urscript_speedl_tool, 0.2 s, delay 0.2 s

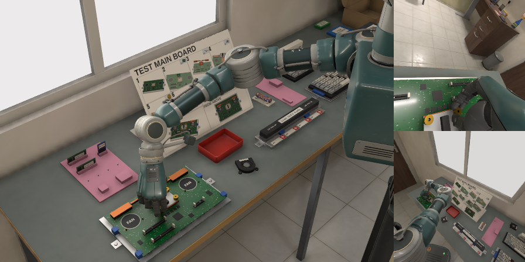R -102 952 856, 0 100 10, 5 10 -99, 7, tips 13 35 123, 23 54 124, 8 61 126, -9 40 63, -21 39 57. Base. Camera 1802, 0 63 78, 100 0 0

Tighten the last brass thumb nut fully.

speedl(in_tool([-0.005, 0.003, 0.000, 0.00, 0.11, 1.33]), a=5)
rq_move(255)
set_thumb([0.004, -0.003, 0.006])
set_index([0.000, 0.000, 0.000])
set_middle([0.000, 0.000, 0.000])
set_ring([-0.002, 0.000, -0.006])
set_little([-0.001, 0.000, -0.007])
set_base([0.000, 0.000, 0.00])
